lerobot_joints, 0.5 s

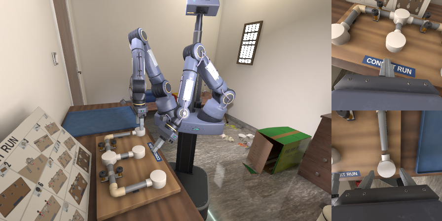R joints 19 11 12 133 -37 39 -105, 304 -265 81, 0 0 -100, -80 -60 0, 73. L joints -62 64 -32 113 -26 -25 33, 449 -131 35, 51 -47 -72, -67 -74 1, 0. Torso joints 532. Base. Camera 1032 40 478, -91 -19 -36, -22 97 4
{"right_j1.pos": 19.5, "right_j2.pos": 11.4, "right_j3.pos": 11.8, "right_j4.pos": 133.1, "right_j5.pos": -37.0, "right_j6.pos": 39.2, "right_j7.pos": -105.0, "right_grip.pos": 66, "left_j1.pos": -62.2, "left_j2.pos": 63.5, "left_j3.pos": -31.9, "left_j4.pos": 113.2, "left_j5.pos": -25.7, "left_j6.pos": -25.4, "left_j7.pos": 32.8, "left_grip.pos": 0, "t1.pos": 532.3, "forward.pos": 0.0, "left.pos": 0.0, "turn_left.pos": 0.0}

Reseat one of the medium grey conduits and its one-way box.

{"right_j1.pos": 18.8, "right_j2.pos": 15.8, "right_j3.pos": 9.6, "right_j4.pos": 134.0, "right_j5.pos": -42.4, "right_j6.pos": 34.8, "right_j7.pos": -100.3, "right_grip.pos": 66, "left_j1.pos": -61.1, "left_j2.pos": 64.6, "left_j3.pos": -30.8, "left_j4.pos": 113.0, "left_j5.pos": -26.8, "left_j6.pos": -22.9, "left_j7.pos": 33.2, "left_grip.pos": 0, "t1.pos": 531.1, "forward.pos": 0.1, "left.pos": -0.1, "turn_left.pos": 0.0}
